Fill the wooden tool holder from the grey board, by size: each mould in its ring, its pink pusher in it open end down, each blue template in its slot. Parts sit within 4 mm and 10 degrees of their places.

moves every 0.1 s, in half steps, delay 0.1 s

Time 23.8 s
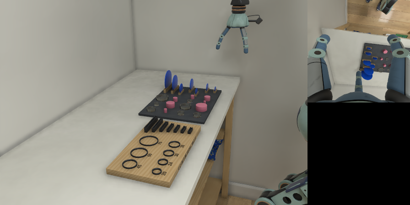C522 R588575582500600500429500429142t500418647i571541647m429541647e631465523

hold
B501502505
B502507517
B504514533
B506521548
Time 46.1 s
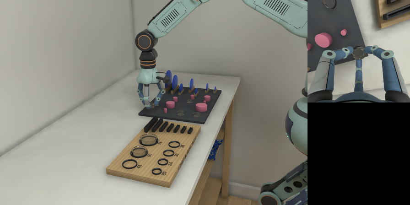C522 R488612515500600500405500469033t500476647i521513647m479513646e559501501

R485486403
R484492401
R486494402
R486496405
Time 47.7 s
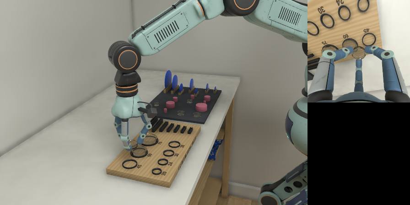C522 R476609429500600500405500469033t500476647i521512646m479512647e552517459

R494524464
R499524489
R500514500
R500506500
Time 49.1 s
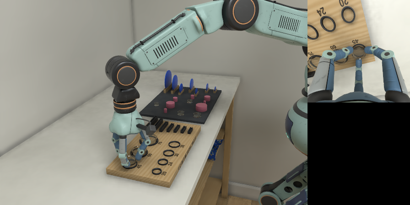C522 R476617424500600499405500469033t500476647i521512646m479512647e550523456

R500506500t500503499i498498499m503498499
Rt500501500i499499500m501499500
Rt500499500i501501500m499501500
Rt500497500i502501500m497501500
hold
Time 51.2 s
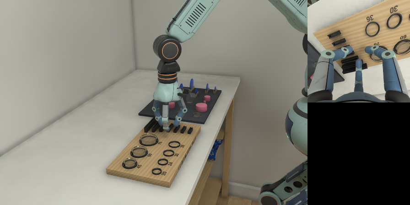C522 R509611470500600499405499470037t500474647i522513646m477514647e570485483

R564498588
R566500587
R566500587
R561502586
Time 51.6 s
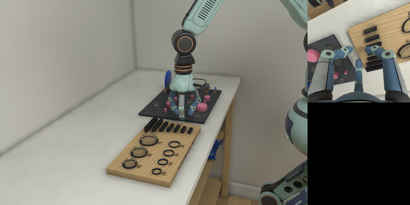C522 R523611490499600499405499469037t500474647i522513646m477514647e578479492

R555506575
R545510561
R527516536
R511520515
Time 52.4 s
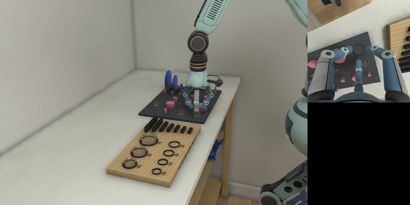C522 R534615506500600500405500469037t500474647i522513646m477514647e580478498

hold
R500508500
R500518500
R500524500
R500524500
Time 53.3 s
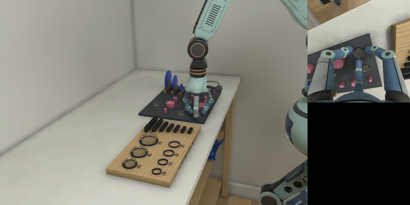C522 R534620506500600500405500470037t500474647i522513646m477514647e576482499

hold
Rt500505500i496497500m505497500
hold
Rt500505500m505497500
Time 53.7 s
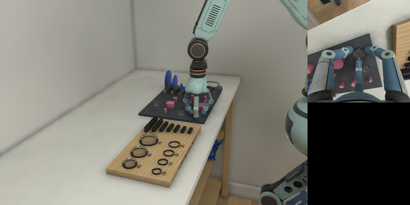C522 R534621506500600500405500470030t500477647i520512646m480512647e576482499

Rt500505500i496498500m505497500
Rt500502499i498499499m503498499
Rt500503498i496497498m505497497
R500498500
R500488500
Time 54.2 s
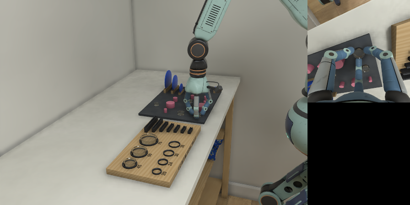C522 R534621506500600500405500470027t500478647i519511646m482511647e576482499

R497478495i496498499m503498499
R489476473
R477478449
R465480426
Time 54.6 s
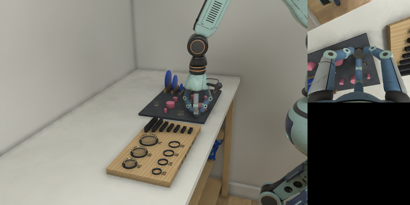C522 R533616502500600500405500470027t500479646i519511647m481511647e578479495

R460484411
R458488407
R457490406
R457492406
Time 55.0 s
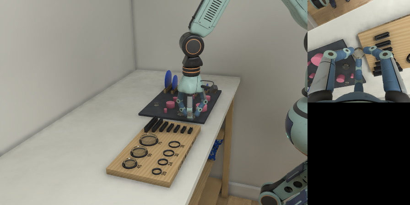C522 R524613483500600500405500470027t500479646i519511647m481511647e575481486

R457492406
R458492407
R460496408
R462500418
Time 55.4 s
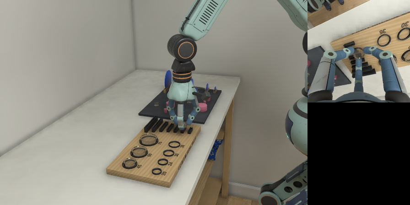C522 R515611462500600500405500470027t500479646i519511647m481511647e570485476

R469504435
R481512460
R493520484
R498514496
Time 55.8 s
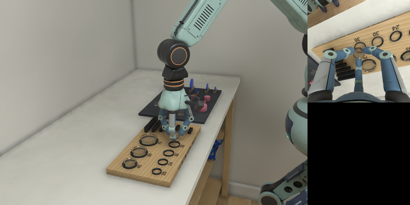C522 R509613450500600500405500470027t500479646i519511647m481511647e567490471

R500506500
hold
hold
hold
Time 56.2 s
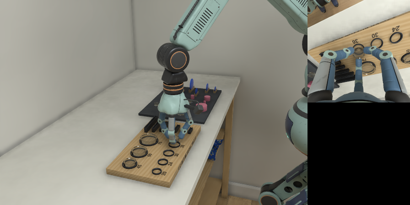C522 R509614449500600500405500469027t500479646i519511647m481511647e566490471

R500504500
R500510500
R500514500
R500514500
R500510500
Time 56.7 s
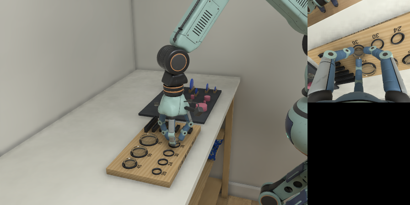C522 R509616449500600500405500469027t500479646i519511647m481511647e565491471

R500506500t500502500m503498499
Rt500501500i499499500m501499500
Rt500499500i501501500m499501500
Rt500498500i502501500m498501500
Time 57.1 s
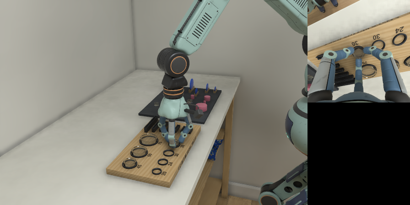C522 R509617449500600500405500470028t500478647i519511647m481511647e565492471

hold
Rm499501500
Ri501501500m499501500
R500490500
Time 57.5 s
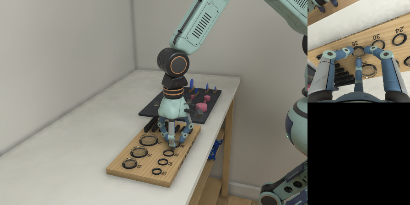C522 R509617449500600500405500469032t500476647i521512647m479512647e565492471

R500478506
R505474528
R510476556
R513484581
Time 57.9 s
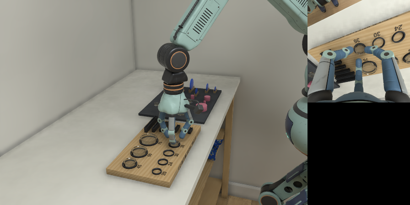C522 R510613454500600500405500470033t500476647i521512647m479512647e568488474

R516490599
R518494606
R518496606
R516496608
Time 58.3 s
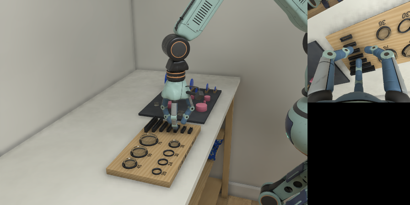C522 R513611475500600499405500470033t500476647i521512647m479512647e571484485

R517498604
R517500604
R519502605
R516504592
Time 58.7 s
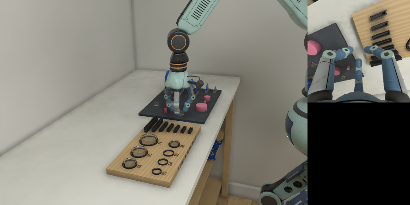C522 R517611499500600499405500469033t500476647i521512647m479512647e574483496

R511508574
R507516545
R503522518
hold
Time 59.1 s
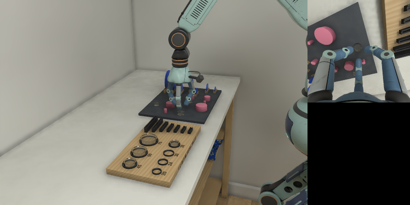C522 R519613512500600499405500469033t500476647i521512647m479512647e573484501

R500504500
R500502500
hold
hold
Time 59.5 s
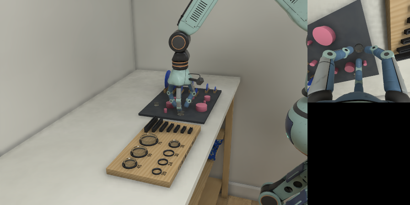C522 R519615513500600500405500470033t500476647i521512647m479512647e573485501

hold
R501510498
R503520497
R503524497
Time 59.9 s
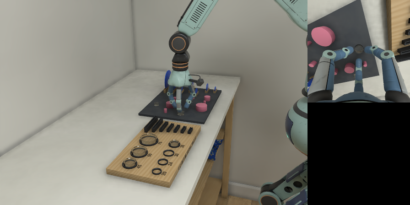C522 R519617512500600500405500470033t500476647i521512647m479512647e571486501

R501522498
R500516500
R500510500
hold
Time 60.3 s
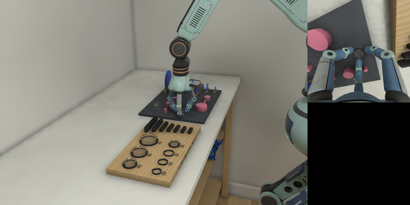C522 R519621512500600500405500470033t500476647i521512647m479512647e570488501

hold
Rt500506500i495497500m505497500
hold
Rt500506500i495497500m505497500
Rt500506500i495497500m505497500
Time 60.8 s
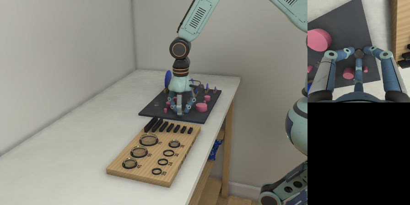C522 R519621512500600500405500470025t500481647i518511647m482511647e570488501

Rt500503498i496498498m505497498
Rt500503498i495497497m505497497
R500500500
R500490500
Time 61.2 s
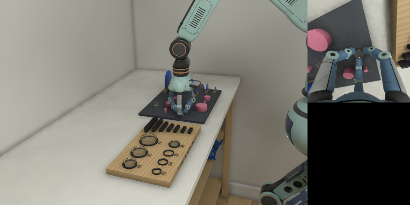C522 R519621512500600500405500470023t500481647i517510647m483510647e570488501

R498478496
R495472472
R487472444
R482476416
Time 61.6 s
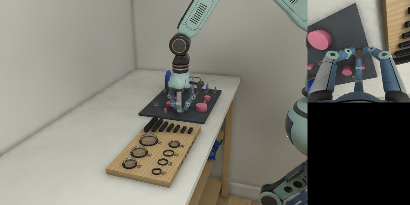C522 R518615506500600500405500470023t500481647i517510647m483510647e572485498

R479484401
R477488394
R477492391
R478494393
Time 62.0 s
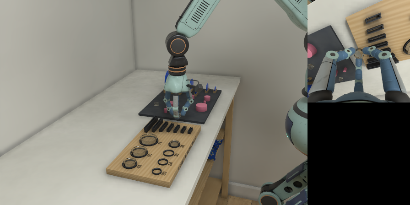C522 R513612483500600500405500470023t500481647i517510647m483510647e571484487

R478494393
R477492394
R478492393
R478496395
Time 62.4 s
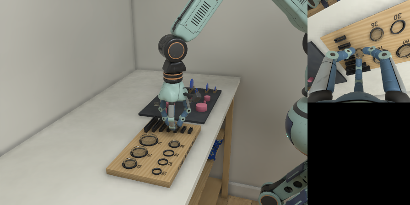C522 R509610459500600500405500470023t500481647i517510647m483510647e568487476

R478498395
R481504408
R484510426
R491516455
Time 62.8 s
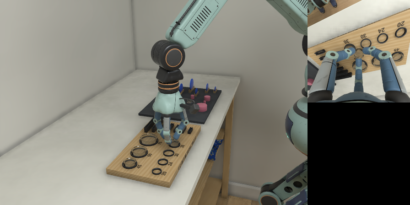C522 R504611439500600500405501469023t500481647i517510647m483510647e565493466

R496520483
R498514496
R498506499
R500502500
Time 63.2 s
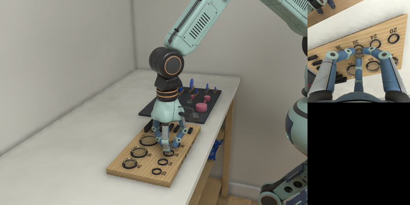C522 R504614437500600500405500469023t500481647i517510647m483510647e563495464

hold
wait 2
R502504501
R503510503
R502514501
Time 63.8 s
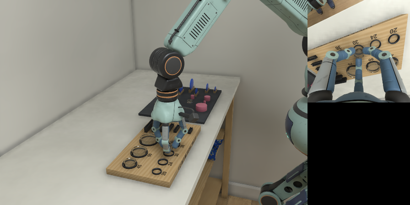C522 R504615437500600500405500469023t500481647i517510647m483510647e563495464

R500512500
R500508500
R500506500i497499499m503498499
R500504500t500501500i499499500m501499500
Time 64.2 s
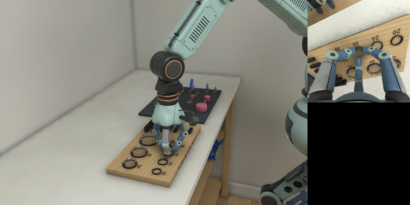C522 R504617437500600500405500469023t500481647i517510647m483510647e562496464

Rt500499500i501500500m499501500
Rt500497500i503502500m497502500
Rt500497500
hold
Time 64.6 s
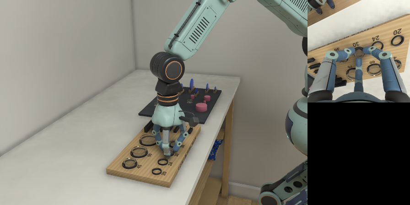C522 R504618437500600500405500469027t500479647i519511647m481511647e562496464

Rt500498500m500500499
Rm501500500
R500498500
R500488500
R502478504
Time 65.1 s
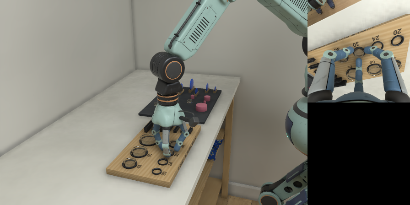C522 R504616437500600500405500469030t500477647i520512647m480512647e563496464

R508476525
R515478554
R521484581i500499500
R524490596
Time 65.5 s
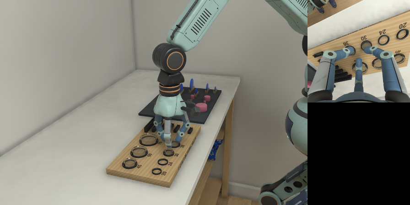C522 R507612448500600500405500470030t500477647i520512647m480512647e566490470

R526494603
R527498601
R527498601
R527498601
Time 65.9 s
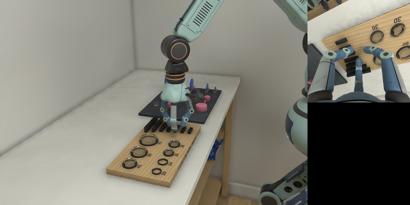C522 R513611470500600499405500469030t500477647i520511647m480512647e570484482

R527498601
R527500601
R526500600
R527500598
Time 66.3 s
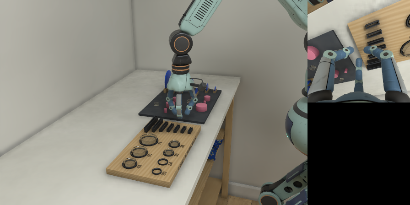C522 R519611493500600499405500469030t500477647i520511647m480512647e574482492

R527498601
R527498604
R526498603
R526500600
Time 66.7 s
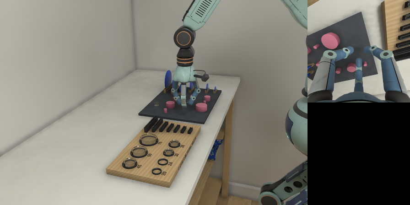C522 R524611515500600499405500469030t500477647i520511647m480512647e578481502

R527502601
R527502598
R523506587
R519510571
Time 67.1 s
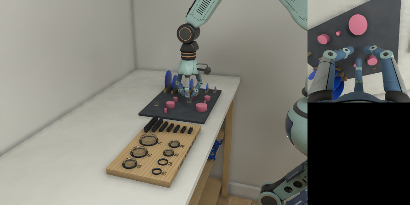C522 R530611537500600499405500469030t500477647i520511647m480512647e579482511

R512516542
R504520517
R500514503
hold
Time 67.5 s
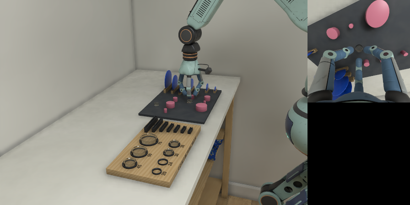C522 R531615543500600500405500469030t500477647i520511647m480512647e578485515

R500500500
hold
hold
R498510499
R500520497
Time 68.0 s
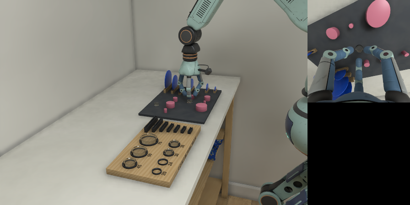C522 R531616543500600500405500469030t500477647i520511647m480512647e578485515

R500524497
R501524498
R500516500
R500508500
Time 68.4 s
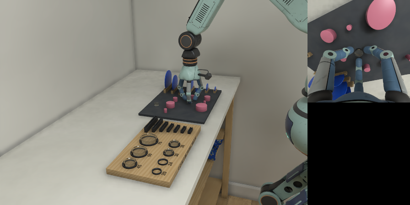C522 R531620542500600500405500470030t500477647i520511647m480512647e576488516

R500504500
hold
Rt500506500i495498500m505497500
hold
Rt500506500i495498500m505497500
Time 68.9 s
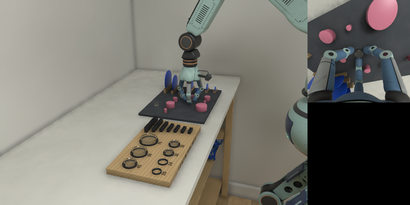C522 R531621542500600500405500470023t500481647i517510647m483510647e576488516

Rt500506500i495497500m505497500
Rt500502499i498499499m502498499
Rt500504498i495497497m505497497
R500500500
R498490499
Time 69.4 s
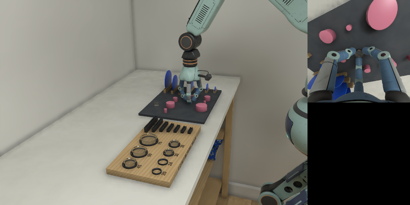C522 R531621542500600500405500470020t500483647i516509647m485509647e576488516

R498480493
R493476471
R485478446
R476484423
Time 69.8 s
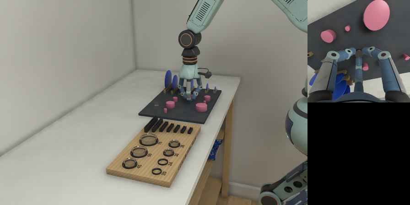C522 R530617538500600500405500470019t500483647i516509646m485509647e577485512

R473490404
R470492399
R472494400
R473496399
